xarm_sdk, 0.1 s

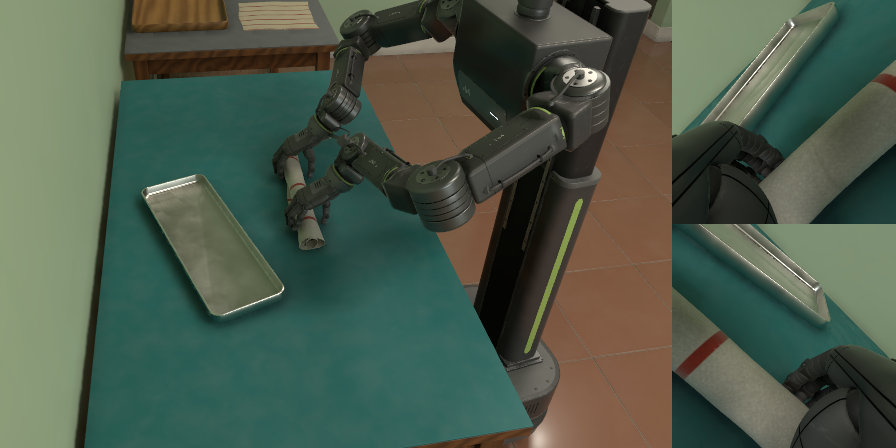R 462 -205 17, 7 -1 -100, 99 -13 7, 56, tips 13 4 105, 18 74 106, 3 73 105, -10 75 102, -23 74 92. L 485 -30 16, 7 -1 -100, -99 14 -7, 57, tips 13 -5 105, 17 -74 106, 4 -74 106, -10 -73 102, -23 -74 92. Base. Camera 829 1004 895, -29 -72 -63, -94 33 4
right.set_servo_cartesian([462.0, -205.4, 17.0, 176.2, 0.0, 82.4])
right.set_gripper_position(595)
right.move_thumb(12.6, 4.4, 104.9)
right.move_index(17.7, 73.7, 105.7)
right.move_middle(3.4, 73.1, 105.3)
right.move_ring(-10.3, 74.6, 102.4)
right.move_little(-22.9, 74.0, 91.9)
left.set_servo_cartesian([485.2, -29.9, 15.6, -175.8, 0.2, -98.0])
left.set_gripper_position(600)
left.move_thumb(12.8, -4.5, 104.7)
left.move_index(17.4, -74.3, 105.7)
left.move_middle(3.7, -73.8, 105.6)
left.move_ring(-10.3, -72.8, 101.9)
left.move_little(-23.5, -74.4, 91.8)
base.move(0.0, 0.0, 0.0)

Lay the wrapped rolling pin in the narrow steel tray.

right.set_gripper_position(406)
right.move_thumb(12.6, 13.4, 105.0)
right.move_index(17.7, 63.7, 105.7)
right.move_middle(3.4, 61.1, 105.3)
right.move_ring(-10.3, 63.6, 102.4)
right.move_little(-22.9, 63.0, 91.9)
left.set_gripper_position(395)
left.move_thumb(12.8, -15.5, 104.7)
left.move_index(17.4, -64.3, 105.7)
left.move_middle(3.7, -61.8, 105.6)
left.move_ring(-10.3, -60.8, 101.9)
left.move_little(-23.5, -62.4, 91.8)
